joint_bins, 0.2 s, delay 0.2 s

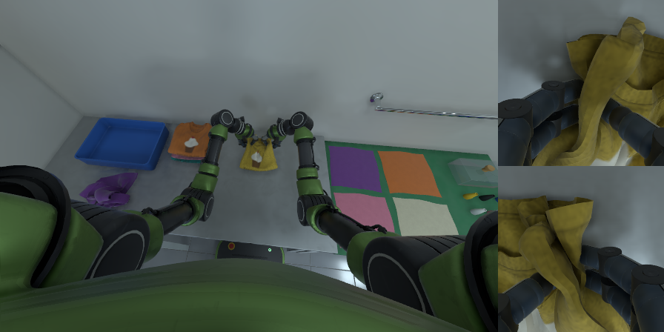R joints -6 22 82 48 -88 101, 624 -59 43, 13 16 -98, -2 -99 -17, 6, tips 0 -18 146, 12 5 147, -12 6 148. L joints -7 19 86 46 -85 105, 619 56 43, 14 -15 -98, 11 -98 16, 5, tips 0 18 145, 12 -4 147, -12 -5 146. Torso joints 598. Base. Head 5 62. Camera 99 6 784, 46 4 -88, 9 -100 0

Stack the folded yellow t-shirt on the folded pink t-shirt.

127 119 152 126 128 129 0 128 128 128 128 128 128 128 128 128 128 119 151 125 128 129 0 128 128 128 128 128 128 128 128 128 128 128 128 128 128 128
